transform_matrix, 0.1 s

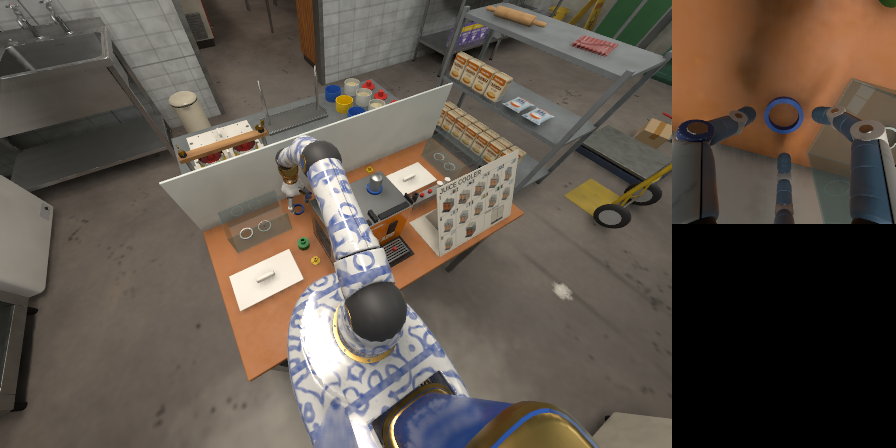R 650 -53 51, 0 -1 -100, 18 98 -1, 72, tips 0 -44 146, 38 22 146, -37 22 146. Base. Camera 1 116 878, 47 -27 -84, -49 -87 0
matrix: -0.984 0.176 -0.001 0.650 0.176 0.984 -0.006 -0.053 0.000 -0.006 -1.000 0.051; gripper: 0.072; thumb: 0.000 -0.044 0.146; index: 0.038 0.022 0.146; middle: -0.037 0.022 0.146
base: 0.000 0.000 0.000

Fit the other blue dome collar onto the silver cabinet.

matrix: -0.984 0.176 0.001 0.649 0.176 0.984 -0.010 -0.053 -0.003 -0.009 -1.000 0.028; index: 0.038 0.022 0.147; middle: -0.038 0.022 0.146
